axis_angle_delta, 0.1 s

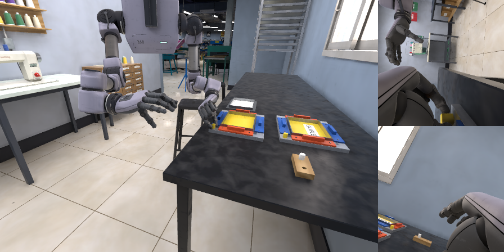R 616 56 931, 0 78 -62, 34 58 74, 96, tips 15 -12 123, 26 105 124, 5 106 125, -16 106 122, -40 102 103. L 477 262 833, 68 30 -67, -55 81 -19, 3, tips 15 -32 124, 21 -58 126, 5 -44 65, -12 -42 58, -28 -39 52. Base. Camera 1167 78 1132, -91 11 -40, 11 99 2

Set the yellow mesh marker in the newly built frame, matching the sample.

right thumb: 0.0 0.0 0.0; index: 0.0 0.0 0.0; ring: 0.0 0.0 0.0
left position: 0.0 0.0 0.0; gripper: 0.0; thumb: 0.0 -0.2 0.0; index: 0.0 0.2 0.0; middle: 0.0 0.0 0.1; ring: 0.0 0.0 0.0; little: 0.0 0.0 0.0
base: 0.0 0.0 0.0
